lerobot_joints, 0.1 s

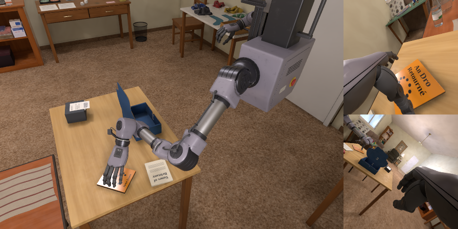R joints 20 68 114 114 -64 -44, 492 -331 1107, 29 35 -89, 34 83 44, 30, tips 15 24 125, 22 69 126, 5 69 125, -13 70 121, -33 70 109. L joints -15 55 98 22 -103 126, 289 650 812, -2 3 -100, 50 -87 -4, 96, tips 15 33 110, 28 -126 110, 5 -127 111, -18 -127 108, -44 -120 88. Torso joints 422. Base. Camera -353 924 1702, 55 -53 -64, -68 -73 2
{"right_j1.pos": 20.2, "right_j2.pos": 68.2, "right_j3.pos": 113.5, "right_j4.pos": 114.4, "right_j5.pos": -64.1, "right_j6.pos": -43.8, "right_grip.pos": 32, "right_thumb_x.pos": 14.8, "right_thumb_y.pos": 23.9, "right_thumb_z.pos": 124.8, "right_index_x.pos": 22.5, "right_index_y.pos": 69.2, "right_index_z.pos": 125.6, "right_middle_x.pos": 5.0, "right_middle_y.pos": 69.1, "right_middle_z.pos": 125.4, "right_ring_x.pos": -12.8, "right_ring_y.pos": 70.0, "right_ring_z.pos": 121.4, "right_little_x.pos": -32.9, "right_little_y.pos": 70.2, "right_little_z.pos": 109.1, "left_j1.pos": -14.9, "left_j2.pos": 54.6, "left_j3.pos": 97.8, "left_j4.pos": 21.7, "left_j5.pos": -103.1, "left_j6.pos": 125.5, "left_grip.pos": 100, "left_thumb_x.pos": 14.8, "left_thumb_y.pos": 32.5, "left_thumb_z.pos": 110.0, "left_index_x.pos": 28.3, "left_index_y.pos": -126.0, "left_index_z.pos": 110.3, "left_middle_x.pos": 5.0, "left_middle_y.pos": -127.2, "left_middle_z.pos": 111.0, "left_ring_x.pos": -18.3, "left_ring_y.pos": -126.8, "left_ring_z.pos": 107.6, "left_little_x.pos": -43.8, "left_little_y.pos": -120.1, "left_little_z.pos": 88.2, "t1.pos": 421.7, "forward.pos": 0.0, "left.pos": 0.0, "turn_left.pos": 0.0}

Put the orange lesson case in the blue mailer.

{"right_j1.pos": 20.3, "right_j2.pos": 68.2, "right_j3.pos": 113.5, "right_j4.pos": 114.4, "right_j5.pos": -64.1, "right_j6.pos": -43.8, "right_grip.pos": 31, "right_thumb_x.pos": 14.9, "right_thumb_y.pos": 24.5, "right_thumb_z.pos": 124.8, "right_index_x.pos": 22.9, "right_index_y.pos": 68.5, "right_index_z.pos": 125.6, "right_middle_x.pos": 5.0, "right_middle_y.pos": 68.9, "right_middle_z.pos": 125.4, "right_ring_x.pos": -13.2, "right_ring_y.pos": 69.3, "right_ring_z.pos": 121.3, "right_little_x.pos": -32.5, "right_little_y.pos": 69.7, "right_little_z.pos": 109.1, "left_j1.pos": -14.2, "left_j2.pos": 53.4, "left_j3.pos": 97.0, "left_j4.pos": 20.3, "left_j5.pos": -103.0, "left_j6.pos": 124.7, "left_grip.pos": 100, "left_thumb_x.pos": 14.8, "left_thumb_y.pos": 33.7, "left_thumb_z.pos": 109.6, "left_index_x.pos": 27.8, "left_index_y.pos": -125.5, "left_index_z.pos": 110.1, "left_middle_x.pos": 5.0, "left_middle_y.pos": -127.2, "left_middle_z.pos": 111.1, "left_ring_x.pos": -17.8, "left_ring_y.pos": -126.3, "left_ring_z.pos": 107.3, "left_little_x.pos": -43.6, "left_little_y.pos": -120.4, "left_little_z.pos": 88.0, "t1.pos": 421.5, "forward.pos": 0.1, "left.pos": -0.1, "turn_left.pos": 0.0}
